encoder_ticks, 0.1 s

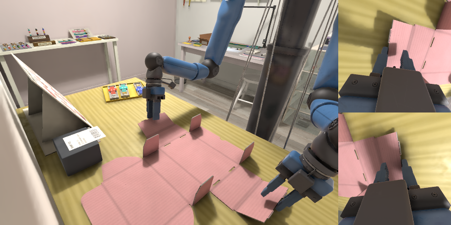R joints 12 11 100 19 -97 -2, 546 -241 46, 28 27 -92, -5 -95 -30, 32. L joints 14 17 92 21 -98 -10, 574 259 47, 25 -30 -92, -4 -95 30, 31. Torso joints 659. Base. Camera 972 285 467, -60 -61 -51, -72 70 2
2183,2169,3187,2264,946,2029,32,2209,2239,3091,2285,938,1938,31,659,0,0,2048

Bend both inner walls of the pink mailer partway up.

2195,2174,3172,2360,941,2050,14,2215,2243,3077,2369,925,1960,14,658,0,0,2048
